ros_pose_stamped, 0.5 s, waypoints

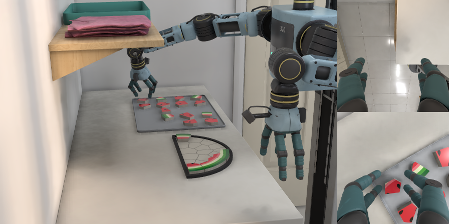R 518 -550 45, -17 -30 -94, -87 49 0, 47, tips 19 -32 131, 19 31 131, -19 32 131, -19 -32 131. L 281 479 162, 0 0 -100, 0 -100 0, 112, tips 19 66 131, 19 -66 131, -19 -66 131, -19 66 131. Base. Camera 637 1388 602, -11 -94 -32, -99 12 -2
right_pose: {position: {x: 0.5181, y: -0.5501, z: 0.0451}, orientation: {x: 0.496, y: -0.851, z: 0.086, w: 0.152}}
right_gripper: {position: 0.0472}
right_thumb: {thumb_x: 0.0186, thumb_y: -0.0320, thumb_z: 0.1309}
right_index: {index_x: 0.0186, index_y: 0.0314, index_z: 0.1309}
right_middle: {middle_x: -0.0186, middle_y: 0.0319, middle_z: 0.1313}
right_ring: {ring_x: -0.0186, ring_y: -0.0322, ring_z: 0.1308}
left_pose: {position: {x: 0.2815, y: 0.4793, z: 0.1621}, orientation: {x: 1.000, y: 0.000, z: -0.001, w: 0.000}}
left_gripper: {position: 0.1117}
left_thumb: {thumb_x: 0.0186, thumb_y: 0.0661, thumb_z: 0.1310}
left_index: {index_x: 0.0186, index_y: -0.0661, index_z: 0.1310}
left_middle: {middle_x: -0.0186, middle_y: -0.0661, middle_z: 0.1310}
left_ring: {ring_x: -0.0186, ring_y: 0.0661, ring_z: 0.1310}
base: {forward: 0.0000, left: 0.0000, turn_left: 0.000}

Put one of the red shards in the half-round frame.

right_pose: {position: {x: 0.5191, y: -0.5477, z: 0.0277}, orientation: {x: 0.494, y: -0.852, z: 0.084, w: 0.151}}
right_gripper: {position: 0.0475}
right_thumb: {thumb_x: 0.0186, thumb_y: -0.0323, thumb_z: 0.1310}
right_index: {index_x: 0.0186, index_y: 0.0317, index_z: 0.1310}
right_middle: {middle_x: -0.0186, middle_y: 0.0330, middle_z: 0.1310}
right_ring: {ring_x: -0.0186, ring_y: -0.0329, ring_z: 0.1313}
left_pose: {position: {x: 0.2816, y: 0.4792, z: 0.1622}, orientation: {x: 1.000, y: 0.000, z: -0.001, w: 0.000}}
